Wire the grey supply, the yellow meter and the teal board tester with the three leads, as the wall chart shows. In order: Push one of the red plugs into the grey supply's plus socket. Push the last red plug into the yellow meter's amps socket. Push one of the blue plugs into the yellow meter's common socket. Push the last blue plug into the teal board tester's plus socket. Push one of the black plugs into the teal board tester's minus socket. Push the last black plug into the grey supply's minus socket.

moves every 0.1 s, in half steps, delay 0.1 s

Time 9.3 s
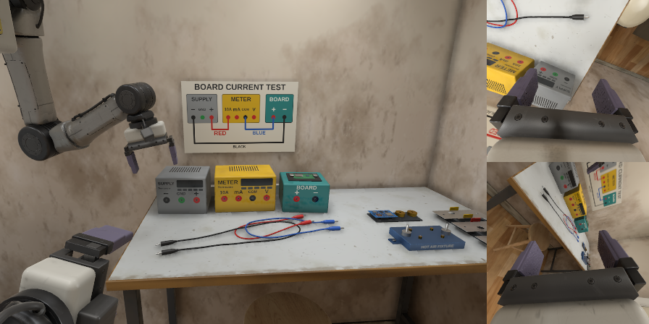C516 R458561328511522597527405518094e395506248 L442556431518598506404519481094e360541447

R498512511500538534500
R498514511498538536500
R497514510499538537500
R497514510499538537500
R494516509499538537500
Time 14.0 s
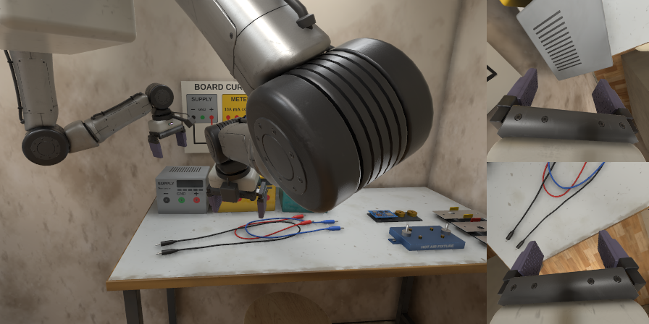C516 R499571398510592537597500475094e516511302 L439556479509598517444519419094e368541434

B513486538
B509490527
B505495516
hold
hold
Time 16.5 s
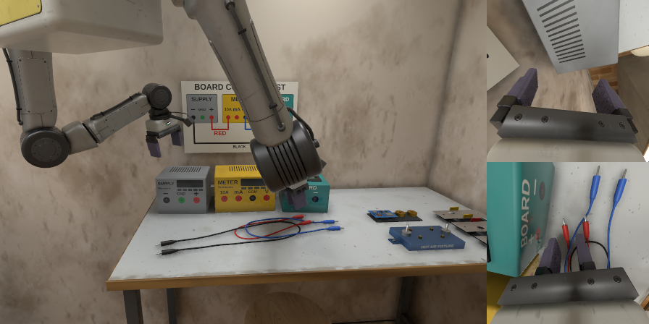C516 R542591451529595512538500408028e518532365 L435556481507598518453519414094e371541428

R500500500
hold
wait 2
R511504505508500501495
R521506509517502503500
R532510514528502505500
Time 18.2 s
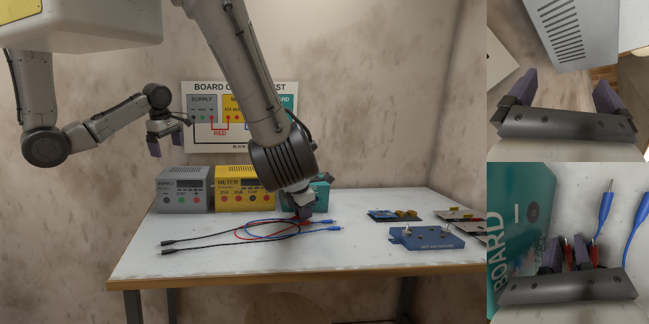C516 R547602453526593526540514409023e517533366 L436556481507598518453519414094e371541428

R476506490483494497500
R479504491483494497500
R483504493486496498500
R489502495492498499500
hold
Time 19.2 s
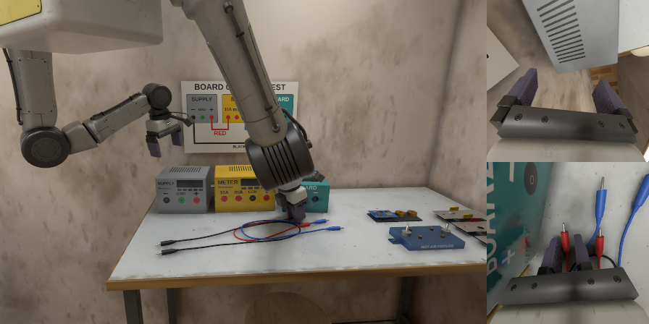C516 R542603451528595514544500410023e516533369 L435556481507598518453519414094e371541428

hold
hold
hold
hold
hold
R496480498e510496490
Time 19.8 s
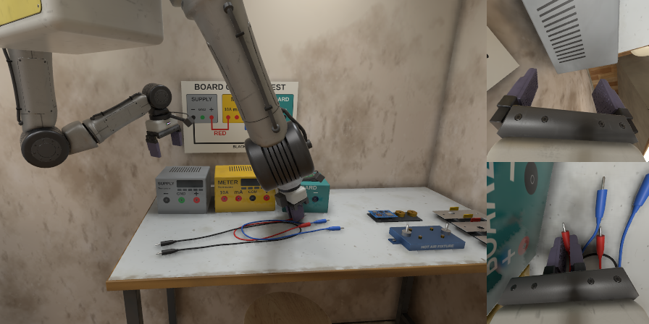C516 R542603451528595514544500410011e516533369 L435556481507598518453519414094e371541428

R488458496500498500500
R464442491500488500500
R438446488500476500500
R409464485500464500500
R395484483500456500500
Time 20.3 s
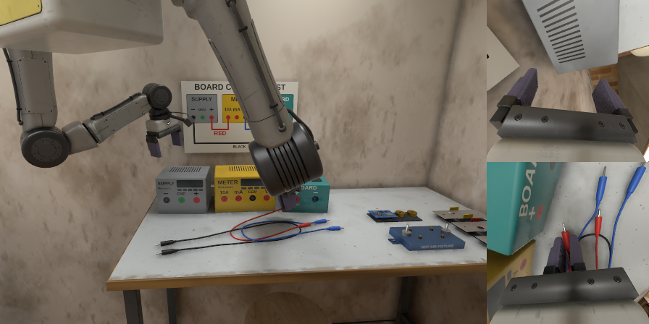C516 R535593450527595516552500414011e517533362 L436556481507598518453519414094e371541428

R388494483498454501500
R388496483498454501500
R389494485501454502500e492504481
R391494484501452502500e494502485
R390496482500452500500e490504490
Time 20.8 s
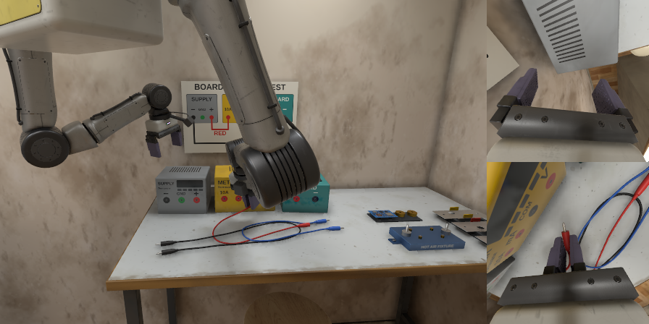C516 R507590446518595525581500441011e514534355 L435556481507598518453519414094e371541428

R388496483500454500500
R386496484500454500500
R391494484500454500500
R393494482500454500500
R398498486498458501500
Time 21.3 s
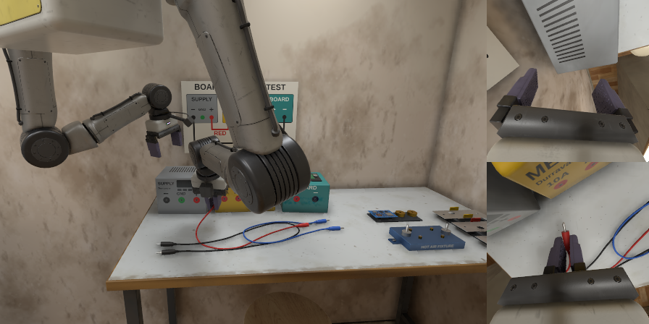C516 R476589441506595531598499483011e510536354 L435556481507598518453519414094e371541428

R424508507498468501500
R459518529500482500500
R486518539
R496510532501498502500
R498504518
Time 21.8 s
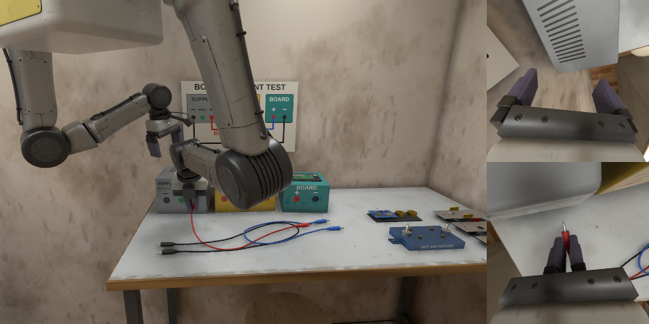C516 R463591445500595531600499502011e504538361 L435556481507598518453519414094e371541428

hold
hold
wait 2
R502500506
R502500513499502498500
R503498518
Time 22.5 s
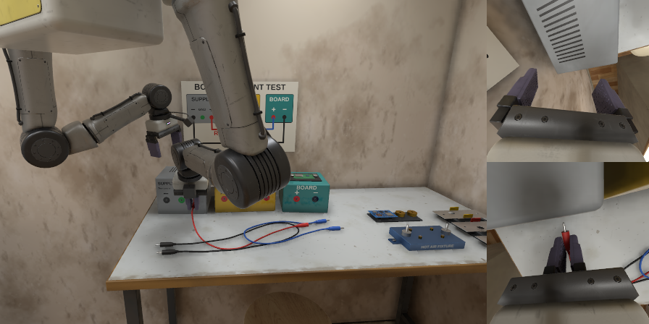C516 R463592447499595531600500502011e504538363 L435556481507598518453519414094e371541428

R501498519
R500498517501500502500e504496517
R500498517
R502496520503500500500
R500496522504500499500
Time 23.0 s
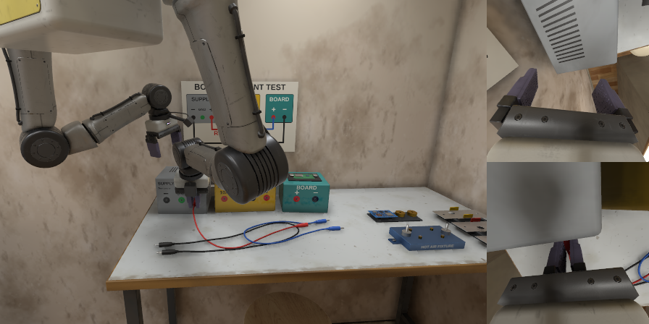C516 R463592451499595530600500502011e503537367 L435556481507598517453518414094e371541428

R501496519
hold
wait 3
R503494518
R505494521506498501500
R507494524506496501500
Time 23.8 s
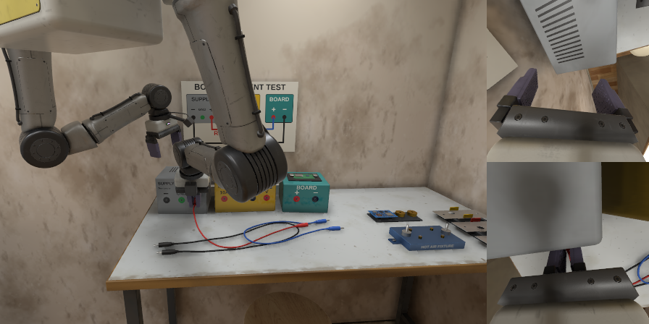C516 R463592452499595530600500502011e503537368 L435556480507598517453518414094e371541428

R508494526504494499500
R510494528504494499500
R508494529507494500500
R506494533
R501494533507498500500
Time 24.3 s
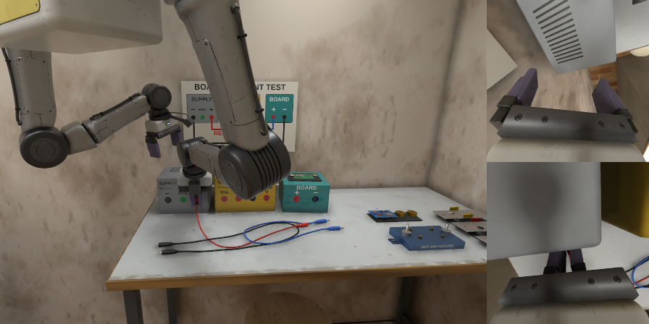C516 R464591454498595531600500507011e505537370 L435556480507598517453518414094e371541428

R499494530510500500500
R498494526513500501500
R497494519514500502500
hold
R497492519506500501500
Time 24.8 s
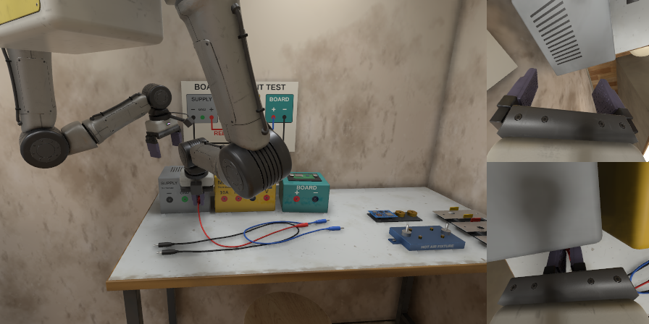C516 R465592456498594534600500508011e505536370 L436556480507598517453518414094e371541428

R495490518500500500500
hold
hold
hold
hold
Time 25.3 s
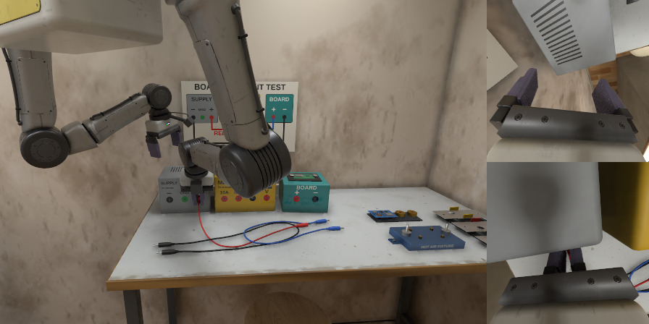C516 R465592456498595533600499508011e505536371 L436556480507598517453518414094e371541428

hold
R497492517504498502500
R500494517503496500500
R500494517501496502500
R500494517503496500500
R500494522
R500494527507498500500
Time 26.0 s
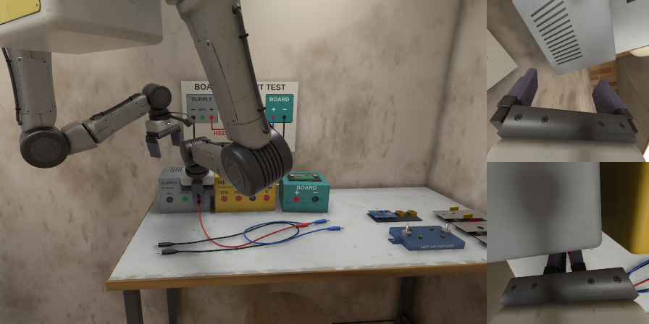C516 R465591456497595531599500511011e506536372 L435556480507598517453518414094e371541428

R500494527510498500500
R498494526513500501500
R499494523514500502500
hold
R499492520506500501500
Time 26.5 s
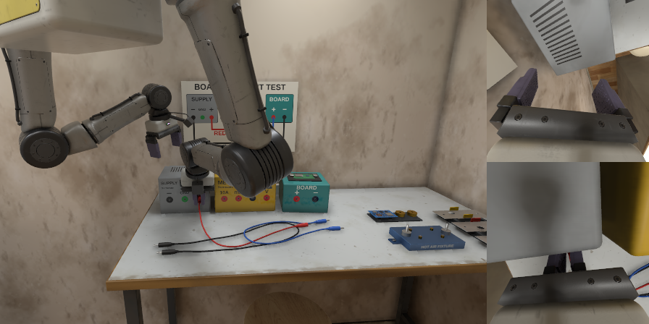C516 R465592457496594534599500511011e506536371 L435556480507598517453518414094e371541428

R499492520500500500500
R499492520500500500500
hold
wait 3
R499492523503500500500
R498492526
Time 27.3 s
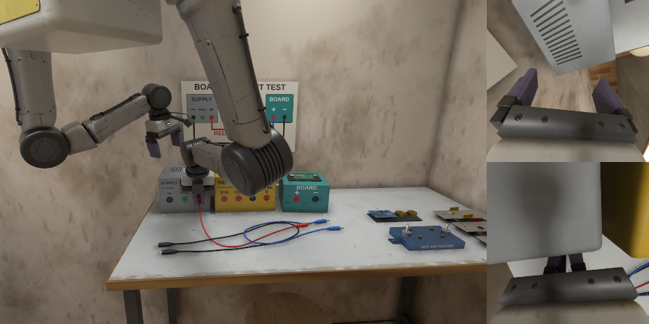C516 R465592457496594533599500512011e506536372 L435556480507598517453518414094e371541428

R498492526507500500500
R498492526511500502500
R498494526514500502500
hold
R498492526507500500500
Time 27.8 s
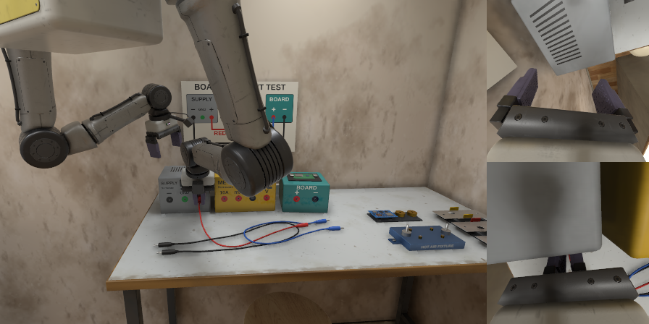C516 R465592457496594534599500512011e506536372 L436557480507598517453518414094e371541428

R498492526502500499500
R498492526500500500500
hold
hold
hold
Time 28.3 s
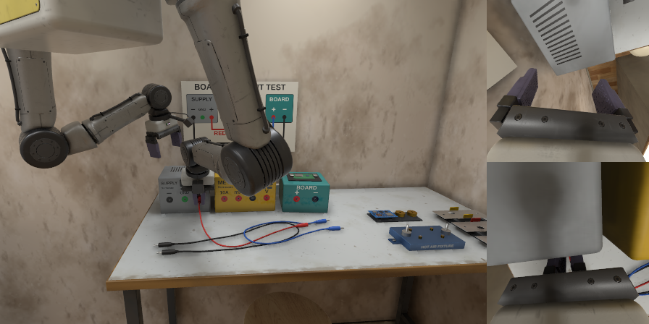C516 R465592457496595532599500512011e506536373 L435557480507598517453518414094e371541428

hold
R499494516504500499500
R500496507502500499500
R503500500500500500500
R502500496498500501500
R503502493
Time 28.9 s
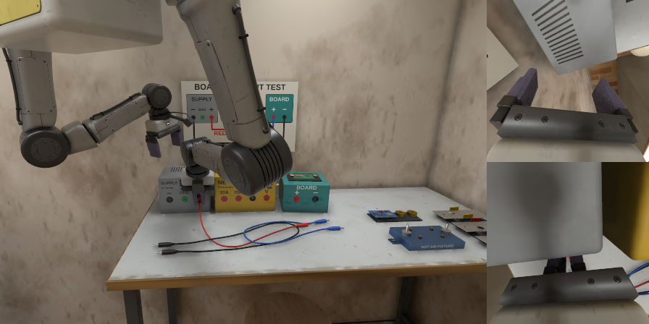C516 R465592457496595531599500512011e506536372 L435556481507598518453519414094e371541428

hold
hold
R503502493499502498510
R503502493499502498506
hold
R504502495497500500500
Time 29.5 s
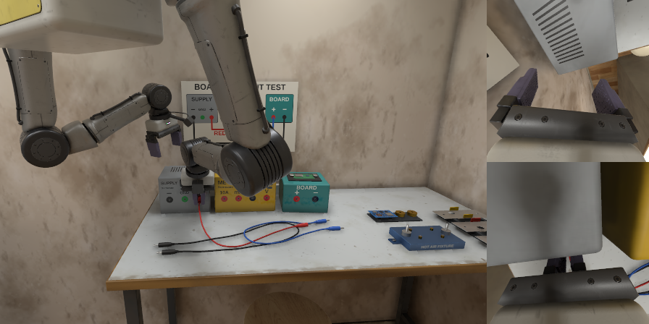C516 R465592457496595532599500511011e506536371 L435556481507598518453519414094e371541428

hold
hold
hold
hold
hold
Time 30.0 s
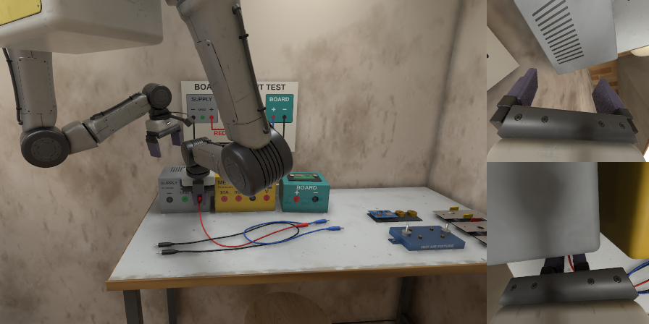C516 R466592457497595531599500511017e506536371 L435556481507598518453519414094e371541428

R503478490500500500505
R512460479500506500511
R547464472500522500500
R580484475500540500500e529496458
R602496478500552500500e528494456
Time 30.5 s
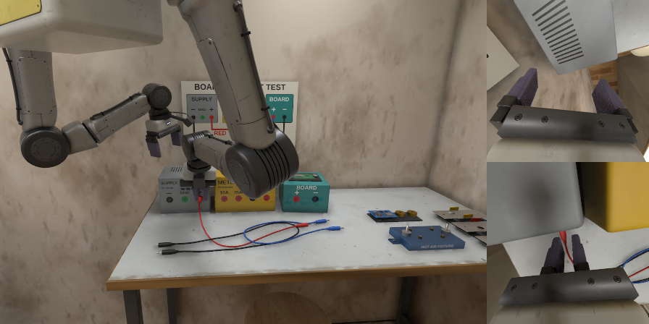C516 R467587454497595531600500508017e509536367 L435556481507598518453519414094e371541428

R606500480500556500500
R604502478500556500500
R606504480500554500500
R607502479499554498500
R607502479499556498500
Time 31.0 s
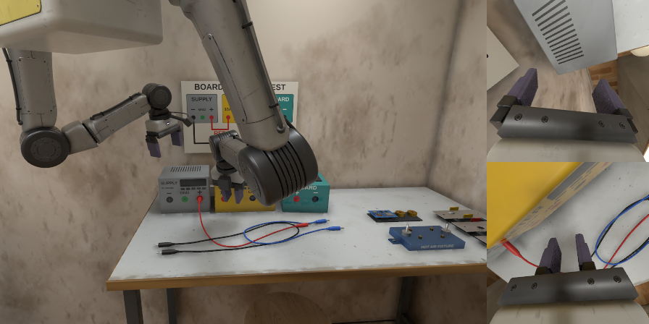C516 R493586448511595529593500463028e514534357 L435556481507598518453519414094e371541428

R604502478500556500500
R604504478502556499500e514494485
R604502478502554499500
R606502477499554498500
R600502479500552500500
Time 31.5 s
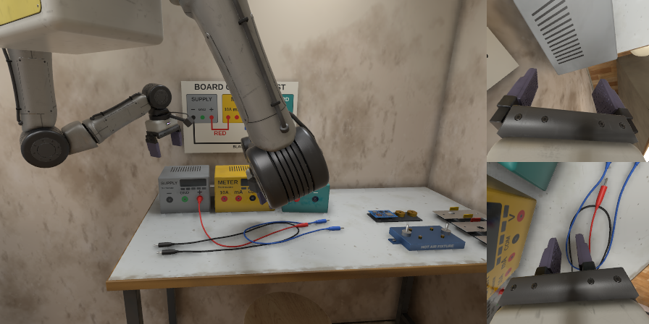C516 R523587442524595519561500421028e517533352 L435556481507598518453519414094e371541428

R589506481500548500500
R561518486500532500500
R531528493499518498500
R509522499
hold
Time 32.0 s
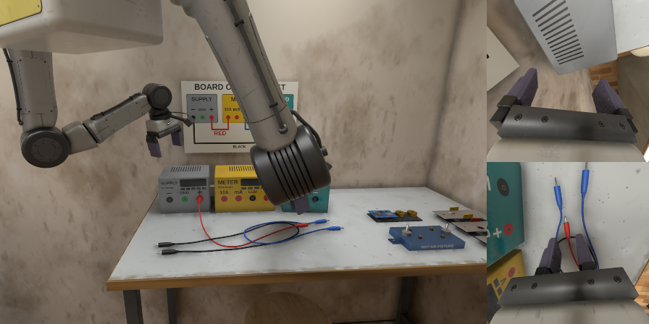C516 R542590437529595509530500405028e517533353 L436556481507598518453519414094e371541428

hold
R500500500500500500500
hold
hold
hold
R511512505500502500491
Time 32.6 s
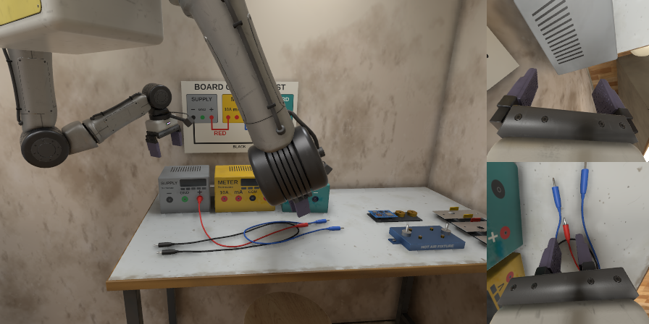C516 R542591437530595509530500404028e517533354 L435556481507598518453519414094e371541428

R519528509
R517542510501502502500
R507546507
R501540502
R499530498
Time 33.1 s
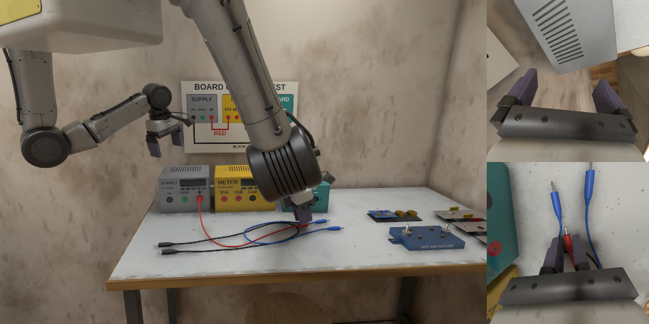C516 R545600439529595509528500404019e516533357 L435556481507598518453519414094e371541428

R488516496
R478506493
R481500494
hold
hold
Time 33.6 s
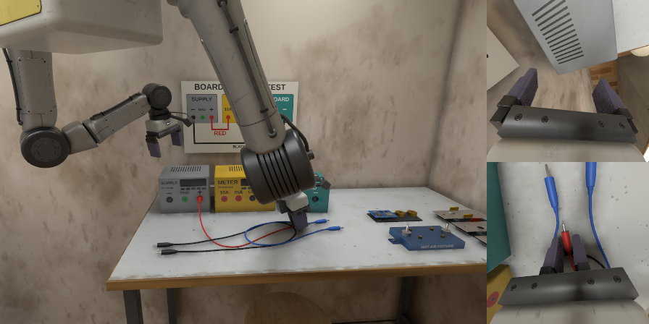C516 R542603438529595509528501404019e514534357 L435556481507598518453519414094e371541428

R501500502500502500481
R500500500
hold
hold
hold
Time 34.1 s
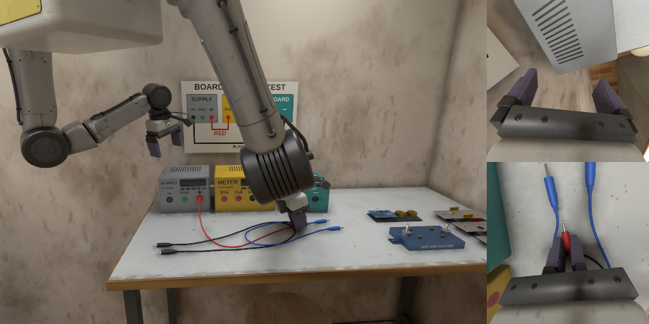C516 R542603438529595509527501404013e514535357 L435556481507598518453519414094e371541428

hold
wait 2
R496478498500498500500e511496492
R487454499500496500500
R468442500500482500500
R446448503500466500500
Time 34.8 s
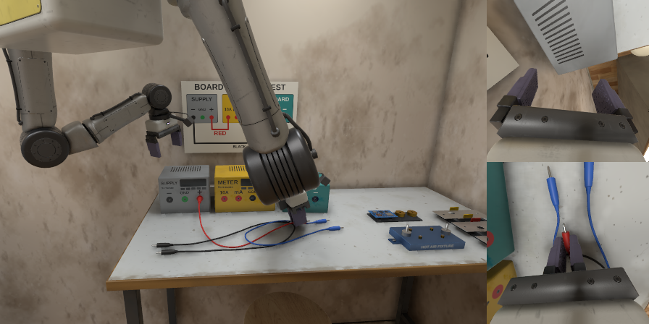C516 R541598438529595509529501404011e515534355 L435556481507598518453519414094e371541428

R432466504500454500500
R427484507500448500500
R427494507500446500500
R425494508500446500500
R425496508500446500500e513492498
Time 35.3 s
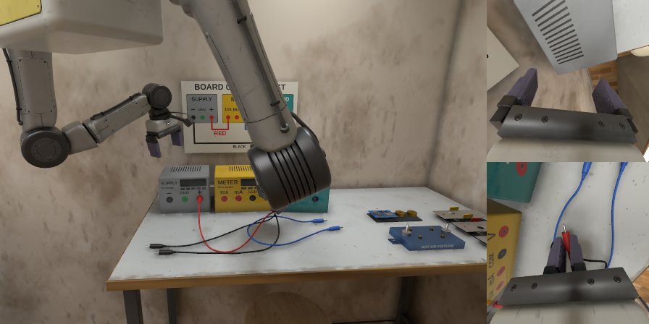C516 R525590439524595520563500422011e517533350 L435556481507598518453519414094e371541428

R425496508500444500500
R427494507500444500500
R426496506498446501500
R424496507498446501500
R424494507500446500500
